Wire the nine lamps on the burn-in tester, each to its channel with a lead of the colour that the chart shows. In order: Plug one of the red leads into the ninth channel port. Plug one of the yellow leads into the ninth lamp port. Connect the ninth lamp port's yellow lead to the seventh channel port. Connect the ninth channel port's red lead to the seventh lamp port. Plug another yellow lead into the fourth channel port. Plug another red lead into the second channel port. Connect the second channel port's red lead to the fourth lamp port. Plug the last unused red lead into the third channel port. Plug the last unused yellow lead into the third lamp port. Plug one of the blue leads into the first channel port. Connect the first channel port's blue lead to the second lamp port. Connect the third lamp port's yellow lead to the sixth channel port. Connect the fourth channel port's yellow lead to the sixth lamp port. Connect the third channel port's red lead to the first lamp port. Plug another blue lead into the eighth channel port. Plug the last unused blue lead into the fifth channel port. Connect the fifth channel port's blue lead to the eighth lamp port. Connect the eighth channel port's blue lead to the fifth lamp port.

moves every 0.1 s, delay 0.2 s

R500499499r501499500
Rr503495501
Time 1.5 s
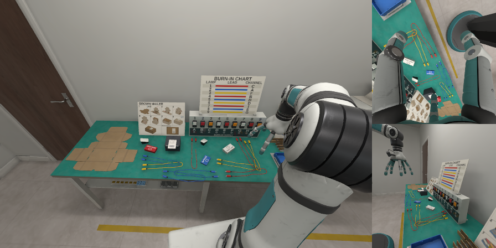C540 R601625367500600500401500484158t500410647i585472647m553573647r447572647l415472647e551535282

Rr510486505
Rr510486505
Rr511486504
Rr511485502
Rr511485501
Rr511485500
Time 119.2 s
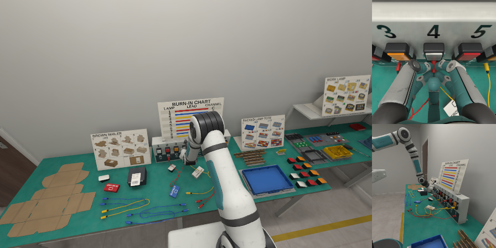C540 R499716419489569572567559454015t500484647i516495647m504508643r512483593l491498643e517578339

R501499496
hold
hold
hold
Rm503504500l495499500
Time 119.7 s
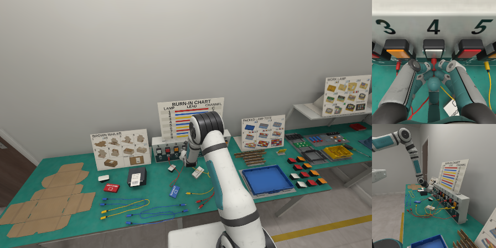C540 R499716417489568572567559455014t500483647i516495647m506506643r512483593l492495642e517578338

Rm504506500l493498500
Rm504506500
Rm505507501l492497501
Rm502504503l495499503
Rm499501503l499501503
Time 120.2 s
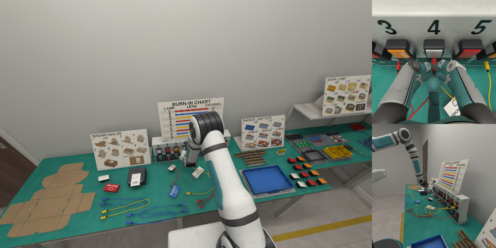C540 R499716417489568572567559455019t500484647i516495647m511512642r512483593l486493642e517578338

Rm497499502l503502502
Rm498499502l502502502
hold
hold
hold
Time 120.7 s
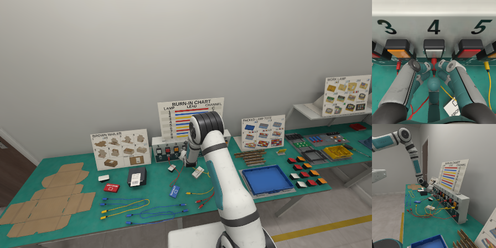C540 R499716417489568572567559455020t500484647i516495647m510513647r512483593l485495647e517578338

R504491489
R507485479500499500500
R512490472500493500500
R516500469500486501500
R520506469501481502500
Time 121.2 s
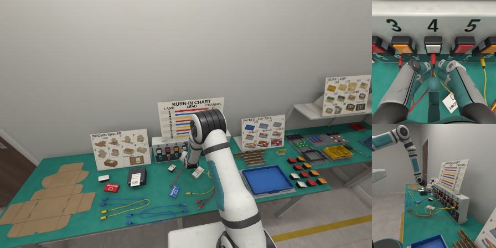C540 R502712408484568571570559460020t500484647i516495647m510513647r512483593l485495647e520572336

R521507470501477502500
R522506470500475501500
R524505469500474501500
R525504468501473502500
R525503467501472502500
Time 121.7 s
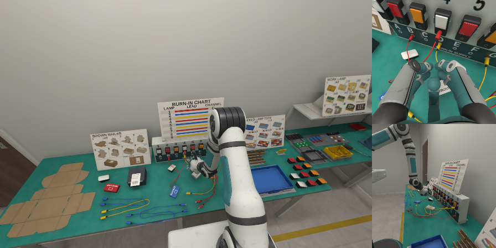C540 R511715393457567560579560489020t500484646i516495647m510513647r512483593l485495647e539573339

R525503468500472502500
R525503468500472502500
R525503468500472502500
R525504467501471502500
R526504465501470501500
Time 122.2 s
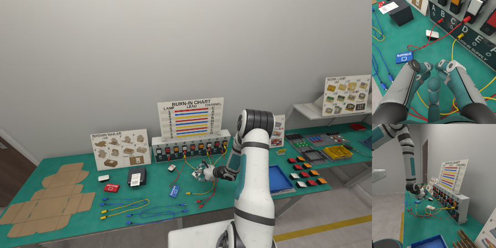C540 R523717375431564532572563529020t500484646i516495647m510513647r512483593l485495647e562576338

R527505464500469501500
R527506465500469501500
R524511468501469501500
R521516472501471501500
R518523475500478501500
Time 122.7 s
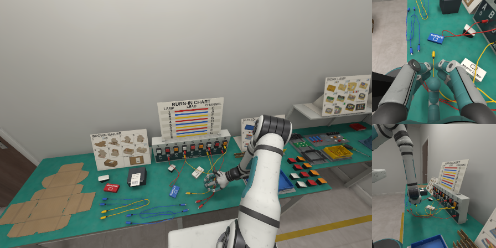C540 R536720356422562491544564564020t500484646i516495647m510513647r512483593l485495647e574583338

R515529479500487500500
R512528483500493500500
R509522486
R505513491
R501505497
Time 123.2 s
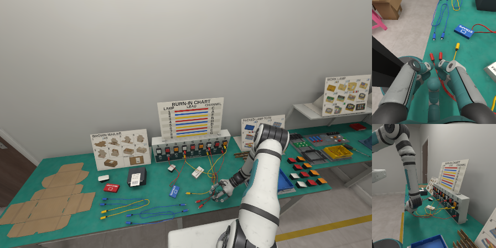C540 R544734344425561474527564572020t500484646i516495647m510513647r512483593l485495647e580596341

hold
hold
R500499499
hold
hold
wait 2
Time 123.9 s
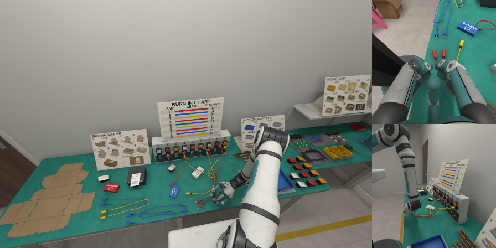C540 R544735344425561474527564572020t500484646i516495647m510513647r512483593l485495647e580597341

hold
R499500499
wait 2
R490503497500501500500
R480508495
R473511493500501499500
R471514493
